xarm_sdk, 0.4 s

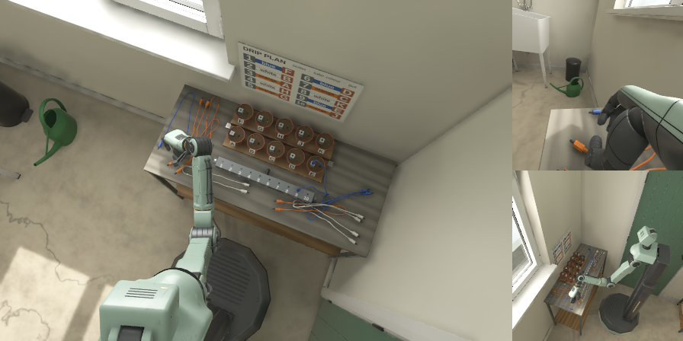R 504 353 48, -31 17 -93, 50 87 -1, 12, tips 22 34 129, 24 78 130, 8 52 89, -14 49 79. Base. Camera 231 -148 1519, 22 10 -97, 38 -92 0
arm.set_servo_cartesian([504.3, 352.8, 47.9, -179.7, -20.9, 150.0])
arm.set_gripper_position(87)
arm.move_thumb(22.5, 34.5, 128.6)
arm.move_index(23.7, 78.5, 130.3)
arm.move_middle(7.7, 52.1, 89.5)
arm.move_ring(-13.5, 48.5, 79.5)
base.move(0.0, 0.0, 0.0)

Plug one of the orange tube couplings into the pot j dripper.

arm.set_servo_cartesian([485.7, 345.9, 73.7, -179.7, -16.4, 143.3])
arm.set_gripper_position(88)
arm.move_thumb(22.7, 34.8, 127.8)
arm.move_index(23.7, 78.6, 130.3)
arm.move_middle(8.1, 52.2, 89.4)
arm.move_ring(-13.5, 48.5, 79.7)
